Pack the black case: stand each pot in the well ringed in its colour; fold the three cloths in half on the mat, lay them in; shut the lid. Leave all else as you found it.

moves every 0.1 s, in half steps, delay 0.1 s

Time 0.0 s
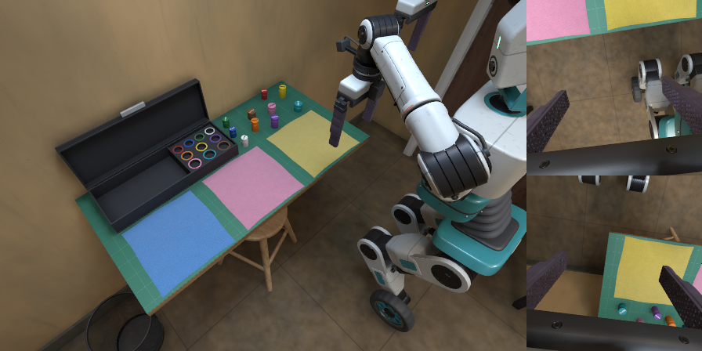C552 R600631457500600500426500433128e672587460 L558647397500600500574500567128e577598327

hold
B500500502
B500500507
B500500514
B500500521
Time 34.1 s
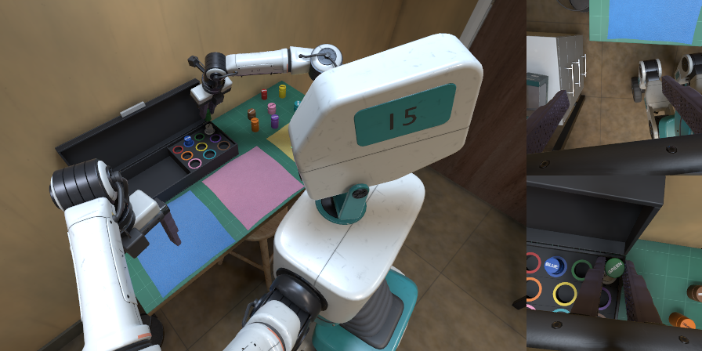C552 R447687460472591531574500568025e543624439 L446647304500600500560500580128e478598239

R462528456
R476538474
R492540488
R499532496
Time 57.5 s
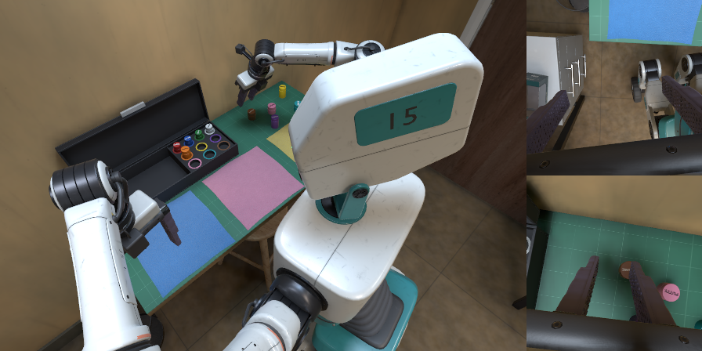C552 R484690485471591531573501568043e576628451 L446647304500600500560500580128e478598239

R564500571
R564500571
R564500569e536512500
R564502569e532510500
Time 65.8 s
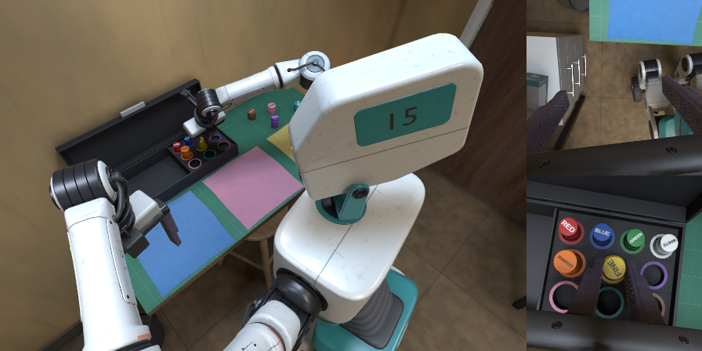C552 R444700439471591531573500568029e535626434 L446647304500600500560500580128e478598239

hold
hold
hold
hold
R500484500
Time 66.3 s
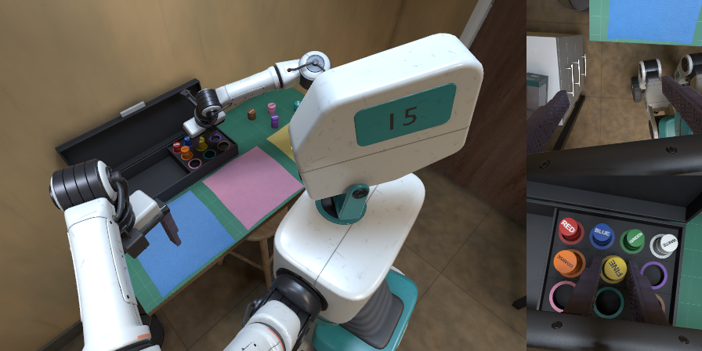C552 R444700439471591531573500568034e535626434 L446647304500600500560500580128e478598239

R503470501
R511458507
R524456515500500500509
R547468526
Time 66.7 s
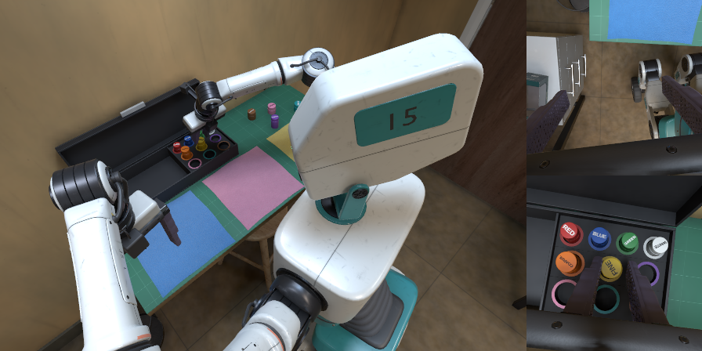C552 R445694439471591531573500568034e537624434 L446647304500600500560500580128e478598239

R570486537
R581496546
R584498547e582494535
R583500546
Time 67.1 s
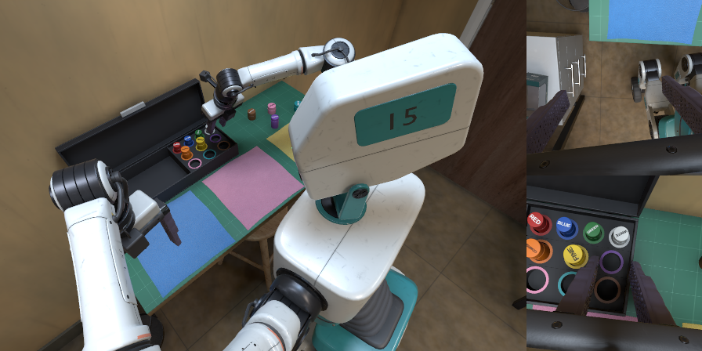C552 R460690448470590531573500568043e551621442 L446647304500600500560500580128e478598239

R581500546
R582502548
R583502546
R583500546
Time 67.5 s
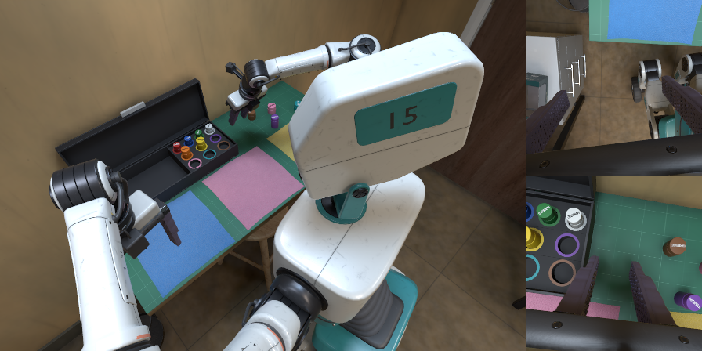C552 R478690458470590531573501568043e570623448 L446647304500600500560500580128e478598239

R584500547e583520508
R581502546
R581502544
R581510544
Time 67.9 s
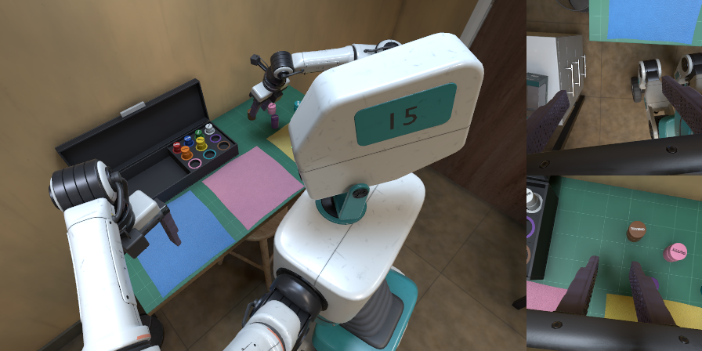C552 R496690468470590531573501568043e589628450 L446647304500600500560500580128e478598239

R574522542
R548544528
R521562512
R505564502
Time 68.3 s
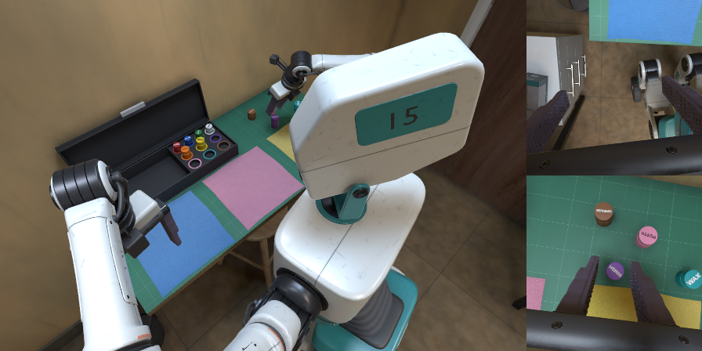C552 R509697476471591531573501568043e604637450 L446647304500600500560500580128e478598239

R503552501
R500534500
R500522500
hold
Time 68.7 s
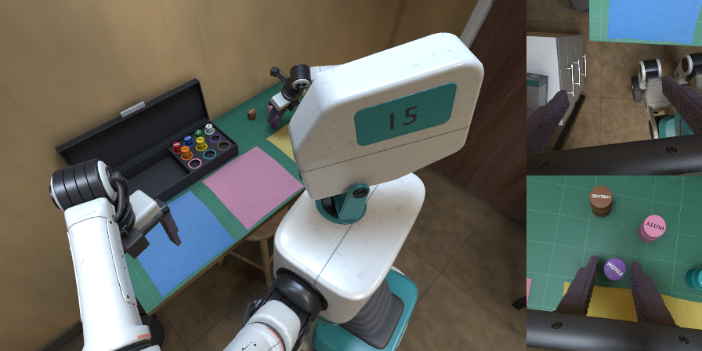C552 R510707476471591531573500568043e604641451 L446647304500600500560500580128e478598239

R500504500
hold
R500500500500500500479
hold
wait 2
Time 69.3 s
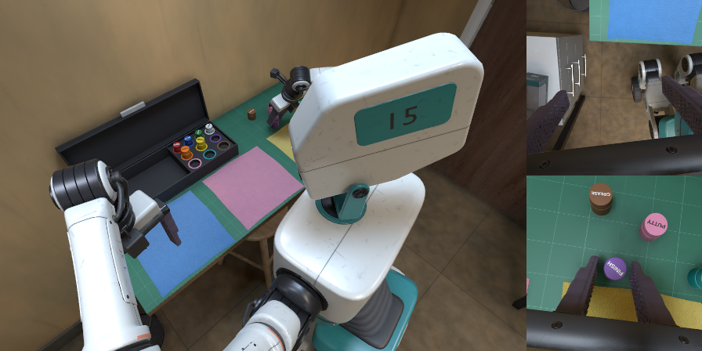C552 R510708476471591531573500568043e604641451 L446647304500600500560500580128e478598239

hold
hold
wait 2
R500484500
R500468500
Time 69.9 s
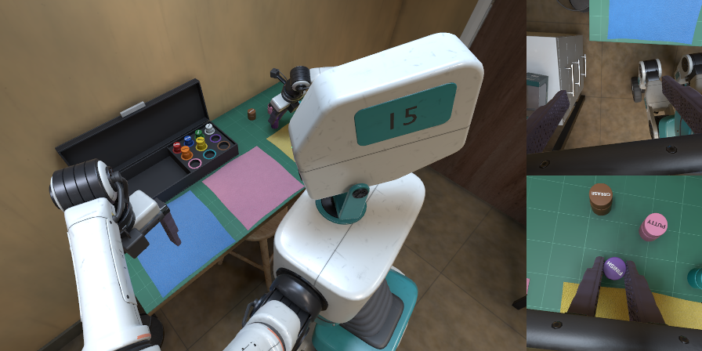C552 R510708476471591531573500568028e604641451 L446647304500600500560500580128e478598239

R500452500
R497440499
R495424498
R487418494
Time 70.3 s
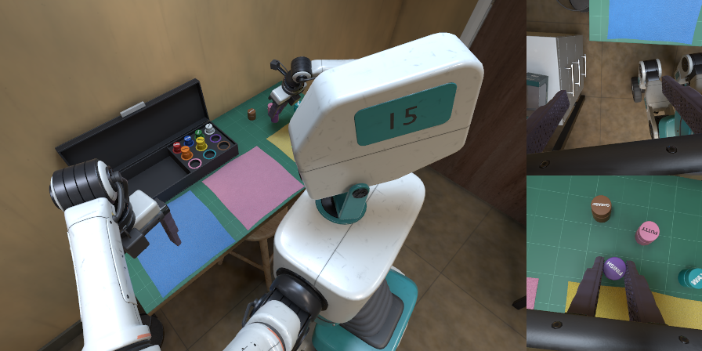C552 R510700476471590531573500568028e604639450 L446647304500600500560500580128e478598239

R462436481
R435464470
R419486460
R414496458e416458497
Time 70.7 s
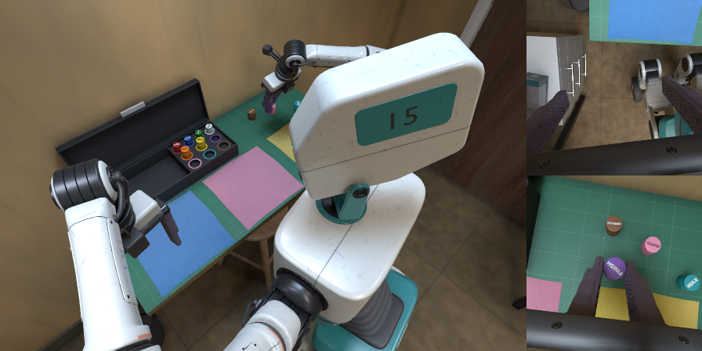C552 R502685472472591531573500568028e596632451 L446647304500600500560500580128e478598239

R414500458
R414500460
R414500458
R414500458
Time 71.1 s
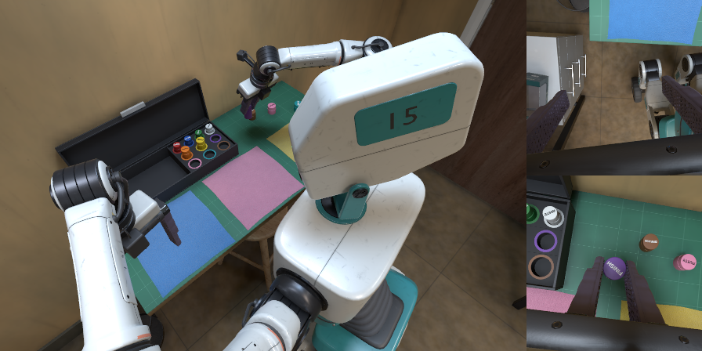C552 R483684463472591531573500568028e577624449 L446647304500600500560500580128e478598239

R414498458
R416502459
R424510463e425494471
R439522470
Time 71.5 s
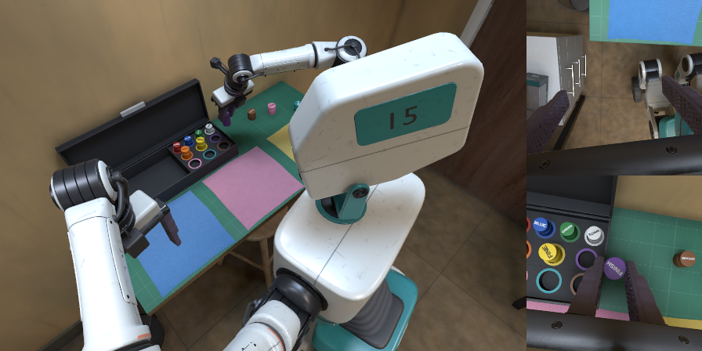C552 R464684454472591531573500568028e557622445 L446647304500600500560500580128e478598239

R463534483
R483542493
R497534499
R500522500
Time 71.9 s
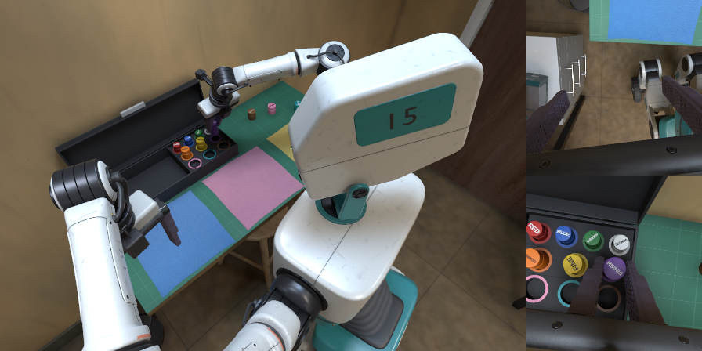C552 R455691449472591531573500568028e548624441 L446647304500600500560500580128e478598239

R500510500
hold
hold
hold
R502504499
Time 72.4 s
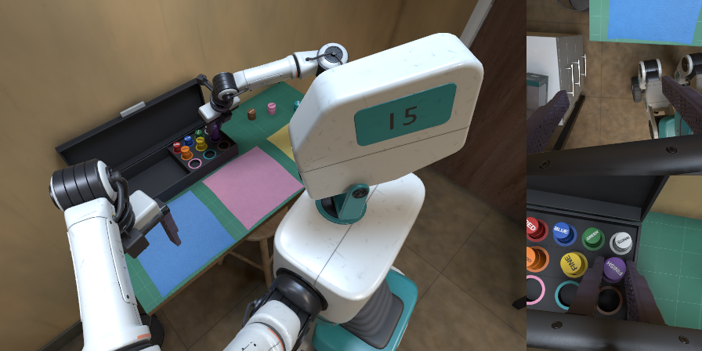C552 R455694449471591531573500568028e548625442 L446647304500600500560500580128e478598239

R502508499
R503514501
R501516502
R500516500
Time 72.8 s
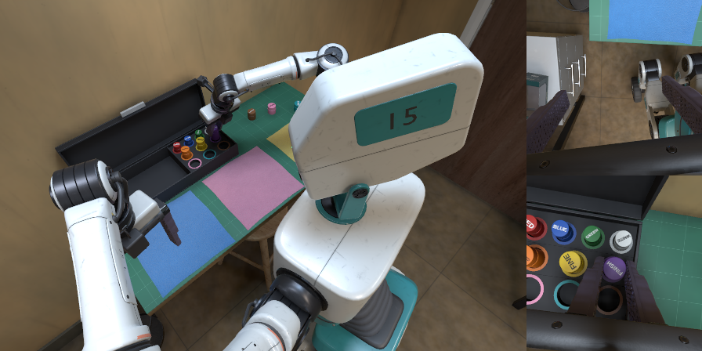C552 R455696449471591531573500568028e548626442 L446647304500600500560500580128e478598239

R500514500
R500512500
R500510500
hold
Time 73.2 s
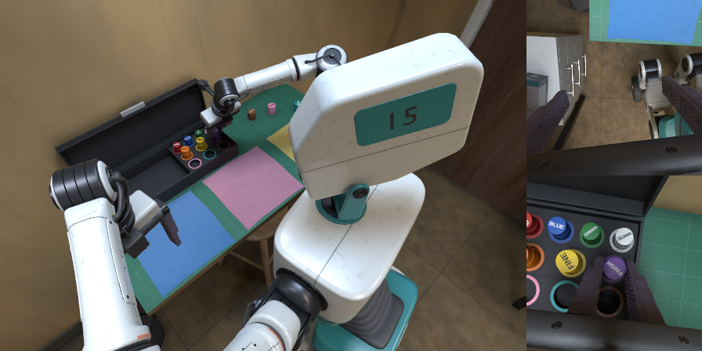C552 R455699449471591531573500568028e548627443 L446647304500600500560500580128e478598239

hold
hold
R500500500500500500510
R500500500500500500506
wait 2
